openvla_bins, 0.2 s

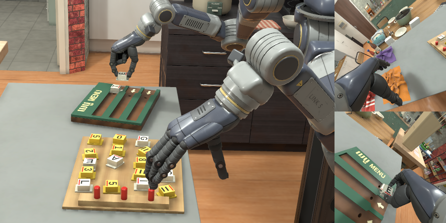R -142 -123 1778, -6 91 41, -100 -7 2, 12, tips 15 28 124, 15 66 125, 7 45 63, -11 42 56, -22 42 51. L 34 102 910, -5 91 41, 99 -1 15, 96, tips 15 12 123, 21 -106 124, 4 -106 125, -13 -107 122, -28 -104 102. Base. Camera 716, 5 -91 -41

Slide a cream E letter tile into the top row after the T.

119 130 153 127 146 137 0 128 128 128 128 128 128 128 128 128 128 128 128 128 128 128 128 128 128 128 128 128 255 128 128 128 128 128 128 128 128 128 128 128 128 128 128 128 128 128 128
